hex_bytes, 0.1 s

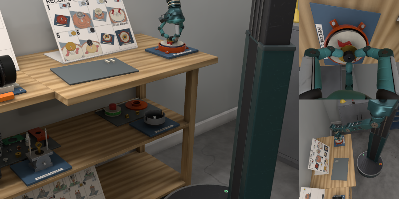R 116 491 1879, -5 99 16, -28 -17 95, 32, tips 0 -25 136, 21 12 136, -21 12 136. Base. Camera 555, 1 40 92, 100 -2 0

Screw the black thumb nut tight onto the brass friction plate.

800800800800800800CED80082C8027E47EB8068287EC808800800800
